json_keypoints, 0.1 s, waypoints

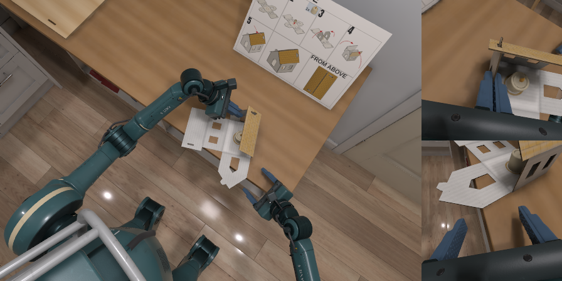R 459 -157 795, 33 75 -56, 93 -16 34, 79. L 605 10 857, 26 -66 -70, -93 -36 0, 1. Base. Camera 251 -123 1765, 24 16 -96, 56 -83 0
{"right": {"points": [418.8, -247.3, 862.9, 412.8, -148.8, 778.4, 505.0, -164.6, 812.0]}, "left": {"points": [574.5, 89.1, 941.8, 595.4, 5.9, 857.2, 615.1, 13.5, 857.2]}, "base": [0.0, 0.0, 0.000]}

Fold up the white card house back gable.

{"right": {"points": [424.3, -237.5, 858.0, 418.2, -139.0, 773.5, 510.5, -154.8, 806.9]}, "left": {"points": [573.9, 88.6, 940.7, 595.0, 5.2, 856.3, 614.4, 12.7, 856.4]}, "base": [0.3, -0.5, 0.000]}
